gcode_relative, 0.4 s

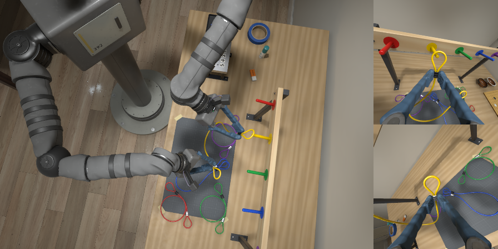R 689 23 225, 41 54 -74, 24 -84 -48, 11. L 659 153 356, 80 31 -51, 43 -89 14, 11. Camera 664 -66 1208, -15 11 -98, 61 79 0

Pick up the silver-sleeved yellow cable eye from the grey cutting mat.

T1 G91 G1 X34.4 Y15.7 Z17.0 A-4.1 B-12.8 C7.8 S0.0
T2 G91 G1 X25.2 Y23.5 Z-13.4 A0.0 B0.0 C0.0 S0.0
